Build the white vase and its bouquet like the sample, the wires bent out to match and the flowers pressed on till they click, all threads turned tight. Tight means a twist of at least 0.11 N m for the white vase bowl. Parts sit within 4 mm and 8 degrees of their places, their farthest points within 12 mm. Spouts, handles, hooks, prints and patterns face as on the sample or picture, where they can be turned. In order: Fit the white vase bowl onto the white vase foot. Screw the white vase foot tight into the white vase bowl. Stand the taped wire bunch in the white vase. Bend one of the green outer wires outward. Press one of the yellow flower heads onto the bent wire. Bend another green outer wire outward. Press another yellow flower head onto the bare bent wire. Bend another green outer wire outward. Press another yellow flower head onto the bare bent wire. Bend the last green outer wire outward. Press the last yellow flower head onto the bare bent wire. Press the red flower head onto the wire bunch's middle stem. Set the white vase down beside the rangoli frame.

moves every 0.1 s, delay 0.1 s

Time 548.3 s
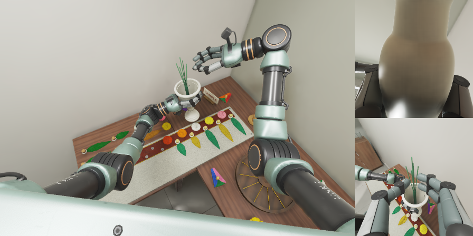C556 R516599373414547520522499597014t500484646i512515647m488516647e559608290 L519637377587467536466511593046t500535644i512475645m488469645e453620286

hold
hold
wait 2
L499497498
hold
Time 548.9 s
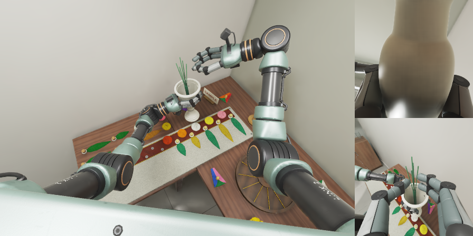C556 R516599373414548520523499597014t500484646i512515647m488516647e559608290 L519637377587467536466511593046t500535644i512475645m488469645e453620286

hold
hold
R496501499500499500500
R491504500
R483507501501498501500
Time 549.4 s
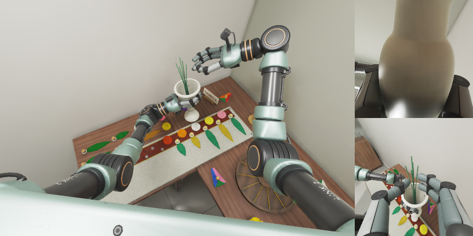C556 R515600373414548520522499598014t500484646i512515647m488516647e559608290 L519637377587467536466511593046t500535644i512475645m488469645e453621286

R479509501501498501500
R482508501501498501500
R488506500
R494502499500499500500 Li500512498
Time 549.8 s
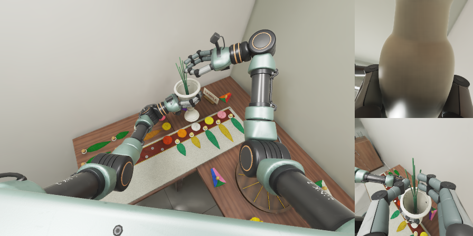C556 R508603374413546518519499598014t500484646i512515647m488516647e554608290 L519637377587467536466511593046t500535644i512475645m488469645e453621286

L501498498500500500500
hold
Ri500502501
L500498499
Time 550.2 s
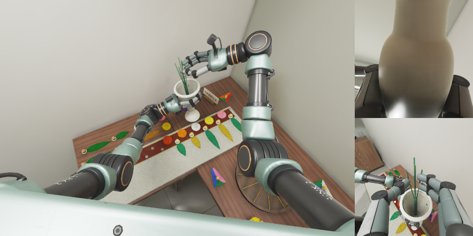C556 R507604374413546517518499598014t500484646i512514646m488516647e553608290 L519637377587466536466512593045t500535644i512475645m488470645e453621286

Rt500505500i500496501m500494500
Ri500496500
Rt500506500i500495500m500494500
Rt500506500i500495500m500494500
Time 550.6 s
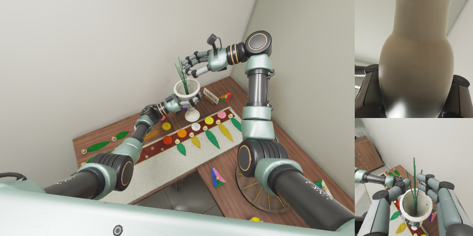C556 R507604374413546517518499598008t500487646i512512647m488513647e553608290 L519637377587466536466512593045t500535644i512475645m488470645e453621286

Rt500505500i500495500m500494500
Rt500505500i500495500m500494500
R501499498t500503499i500499500m500497499
R503500498501501502500t500506497i500497498m500495497
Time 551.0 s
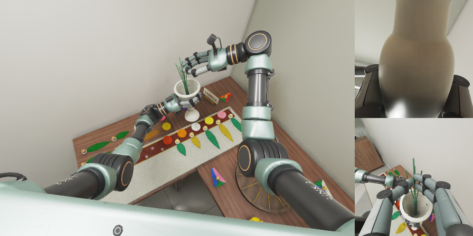C556 R507604374413546517518499598000t500492646i512507647m488507648e553608290 L519637377587466536466511593045t500535644i512475645m488470645e453621286

R507501497502502505500t500509495i500495497m500493496
R512503496503502509500i500495497m500492496
R516504494503502512500t500508496i500495498m500492496
R517505494503503513500t500507497i500495498m500493497
